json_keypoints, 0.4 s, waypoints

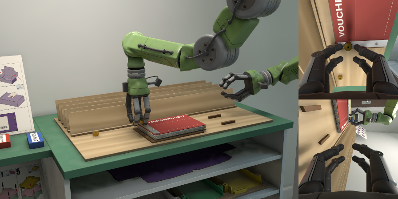R 445 -37 931, 26 94 -21, 1 22 98, 19, tips 18 -17 147, 18 17 147, -18 17 147, -18 -18 147. L 433 337 877, 0 0 -100, -100 7 0, 26, tips 18 21 147, 18 -21 147, -18 -21 147, -18 21 147. Base. Camera -649 799 1257, 88 -41 -25, -43 -90 -3
{"right": {"points": [413.1, -149.9, 956.1, 444.6, -41.2, 911.8, 444.9, -32.8, 949.6], "thumb": [18.1, -17.3, 146.8], "index": [18.4, 17.5, 146.6], "middle": [-18.4, 17.4, 146.9], "ring": [-18.4, -17.6, 147.0]}, "left": {"points": [433.0, 337.4, 996.6, 410.4, 338.5, 876.6, 456.1, 335.3, 876.7], "thumb": [18.4, 20.8, 146.9], "index": [18.4, -20.9, 146.7], "middle": [-18.4, -20.8, 147.0], "ring": [-18.4, 20.8, 147.0]}, "base": [0.0, 0.0, 0.000]}

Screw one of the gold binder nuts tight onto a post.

{"right": {"points": [413.0, -149.4, 956.1, 444.5, -40.6, 911.7, 444.8, -32.2, 949.7], "thumb": [18.1, -17.1, 146.3], "index": [18.4, 17.7, 146.6], "middle": [-18.4, 17.3, 146.9], "ring": [-18.4, -17.3, 146.9]}, "left": {"points": [421.1, 333.4, 996.7, 407.9, 322.4, 876.7, 435.1, 343.8, 876.8], "thumb": [18.4, 14.8, 146.9], "index": [18.4, -15.9, 146.7], "middle": [-18.4, -14.8, 147.0], "ring": [-18.4, 14.8, 147.0]}, "base": [0.1, -0.9, 0.000]}
